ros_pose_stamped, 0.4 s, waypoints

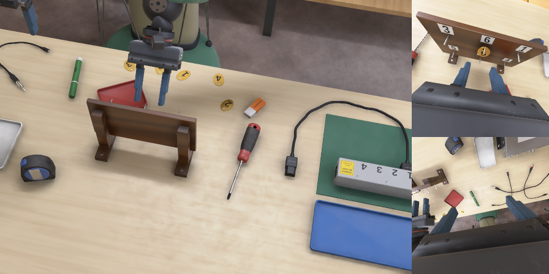R 739 -53 1177, 0 0 -100, 0 -100 0, 110. L 733 237 1005, 70 1 -71, 2 -100 0, 44. Camera 1435 514 2040, -52 -11 -85, -23 97 2
right_pose: {position: {x: 0.7388, y: -0.0531, z: 1.1775}, orientation: {x: 1.000, y: 0.000, z: -0.001, w: 0.001}}
right_gripper: {position: 0.1100}
left_pose: {position: {x: 0.7330, y: 0.2373, z: 1.0051}, orientation: {x: -0.925, y: -0.009, z: -0.380, w: 0.004}}
left_gripper: {position: 0.0438}

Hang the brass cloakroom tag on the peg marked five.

right_pose: {position: {x: 0.7379, y: -0.0542, z: 1.1779}, orientation: {x: 1.000, y: 0.000, z: 0.000, w: 0.001}}
left_pose: {position: {x: 0.7565, y: 0.2370, z: 1.0064}, orientation: {x: -0.925, y: -0.008, z: -0.381, w: 0.003}}
